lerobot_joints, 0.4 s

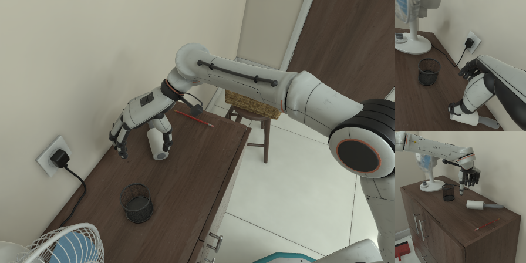R joints -24 37 72 -114 -73 126, 613 423 120, -15 11 -98, 15 99 8, 100, tips 21 5 177, 30 127 178, 5 127 178, -18 127 173, -39 130 154. Torso joints 460. Camera 150 459 797, 56 -24 -80, -35 -93 3
{"j1.pos": -23.7, "j2.pos": 37.1, "j3.pos": 71.8, "j4.pos": -114.0, "j5.pos": -72.8, "j6.pos": 126.3, "grip.pos": 74, "thumb_x.pos": 20.8, "thumb_y.pos": 5.5, "thumb_z.pos": 176.6, "index_x.pos": 30.0, "index_y.pos": 126.9, "index_z.pos": 178.1, "middle_x.pos": 5.5, "middle_y.pos": 127.3, "middle_z.pos": 178.1, "ring_x.pos": -17.7, "ring_y.pos": 127.5, "ring_z.pos": 172.9, "little_x.pos": -39.4, "little_y.pos": 130.5, "little_z.pos": 153.7, "t1.pos": 460.3}

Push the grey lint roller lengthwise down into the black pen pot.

{"j1.pos": -14.7, "j2.pos": 53.6, "j3.pos": 49.8, "j4.pos": -102.3, "j5.pos": -86.8, "j6.pos": 123.9, "grip.pos": 74, "thumb_x.pos": 20.9, "thumb_y.pos": 5.6, "thumb_z.pos": 176.6, "index_x.pos": 30.0, "index_y.pos": 127.0, "index_z.pos": 178.1, "middle_x.pos": 5.5, "middle_y.pos": 127.6, "middle_z.pos": 178.1, "ring_x.pos": -17.7, "ring_y.pos": 127.2, "ring_z.pos": 172.8, "little_x.pos": -38.3, "little_y.pos": 129.7, "little_z.pos": 153.8, "t1.pos": 460.4}
